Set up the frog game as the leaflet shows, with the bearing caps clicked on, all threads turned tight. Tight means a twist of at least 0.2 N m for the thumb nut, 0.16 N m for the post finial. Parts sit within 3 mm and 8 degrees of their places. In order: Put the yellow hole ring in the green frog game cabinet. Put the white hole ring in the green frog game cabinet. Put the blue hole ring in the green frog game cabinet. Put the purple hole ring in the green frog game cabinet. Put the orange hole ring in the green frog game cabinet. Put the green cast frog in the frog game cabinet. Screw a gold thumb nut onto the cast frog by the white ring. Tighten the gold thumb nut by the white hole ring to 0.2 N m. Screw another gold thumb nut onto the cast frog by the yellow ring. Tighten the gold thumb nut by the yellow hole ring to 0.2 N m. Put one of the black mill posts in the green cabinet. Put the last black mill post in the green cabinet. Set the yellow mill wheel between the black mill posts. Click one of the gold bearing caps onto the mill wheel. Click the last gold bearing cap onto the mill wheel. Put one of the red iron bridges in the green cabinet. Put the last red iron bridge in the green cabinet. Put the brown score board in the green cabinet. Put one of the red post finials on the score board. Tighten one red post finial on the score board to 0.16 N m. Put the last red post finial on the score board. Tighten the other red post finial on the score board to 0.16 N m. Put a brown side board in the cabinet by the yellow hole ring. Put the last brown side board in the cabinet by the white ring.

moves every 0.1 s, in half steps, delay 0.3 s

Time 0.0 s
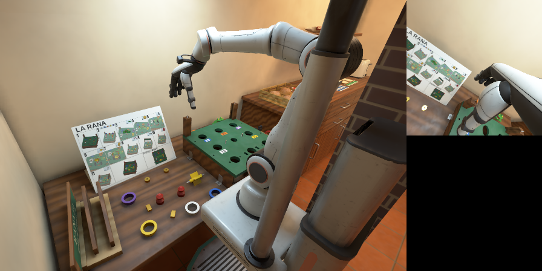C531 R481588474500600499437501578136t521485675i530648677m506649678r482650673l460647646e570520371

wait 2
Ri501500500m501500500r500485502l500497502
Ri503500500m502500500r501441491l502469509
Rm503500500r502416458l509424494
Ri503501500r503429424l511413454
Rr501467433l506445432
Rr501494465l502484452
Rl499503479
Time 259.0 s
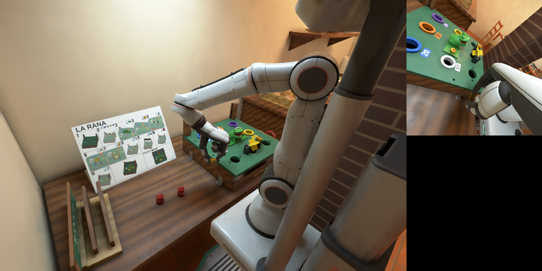C531 R520638433502599489596501529012t521543676i522588678m509563589r486560580l469560573e568531377

R546488527501534496500
R544486528501534496500
R546486529501536498500
R546486527501536498500
R546486527501534498500
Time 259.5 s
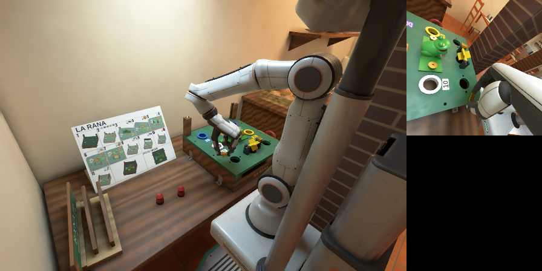C531 R532635440499599489600501495012t521543676i522588678m509563589r486560580l469560573e568531378

R546488527501534498500
R546486529502534499500
R546486529502534499500
R544486526501534498500
R545488524501534498500
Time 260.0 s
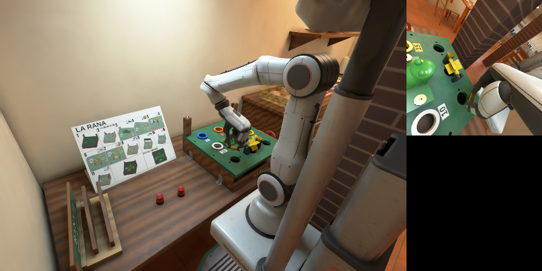C531 R544631447495599490592501462012t521543676i522588678m509563589r486560580l469560573e567531380

R543488524501534498500
R541492523501532498500
R533502521501526498500
R523512513501518498500
R513516506501508498500
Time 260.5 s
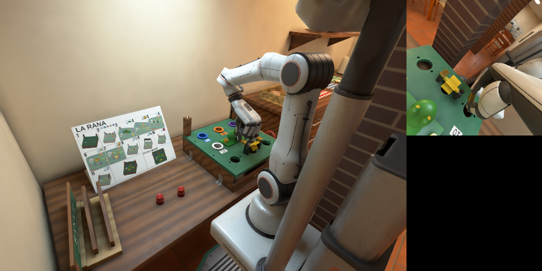C531 R556627455493599493574501433012t521543676i522588678m509563589r486560580l469560573e566531385

R504510501501502498500
R500504500
R500502500
hold
hold
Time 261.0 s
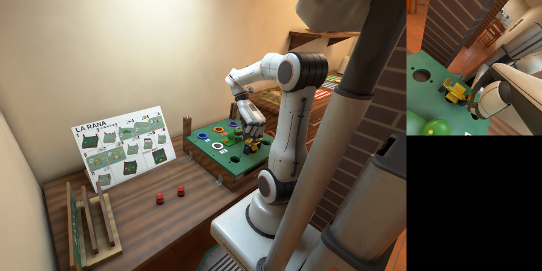C531 R562630458493600494564500423012t521543676i522588678m509563589r486560580l469560573e566532390

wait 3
R499500498
hold
R501498498
hold
hold
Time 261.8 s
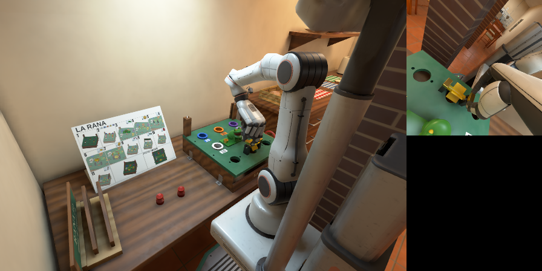C531 R562630458493600494564500423012t521543676i522588678m509563589r486560580l469560573e566532390

hold
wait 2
R500500500501500496500
R498502499502500492500
R498506499
R501508498
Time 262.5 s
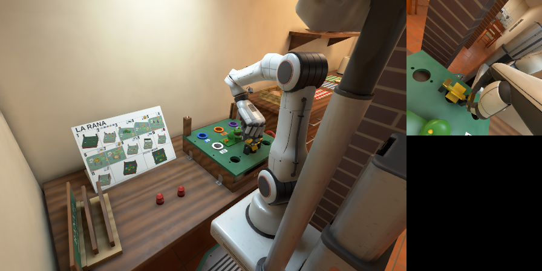C531 R562630458493600494564500423012t521543676i522588678m509563589r486560580l469560573e566532390

R501508498
R500508500
R500506500
hold
hold
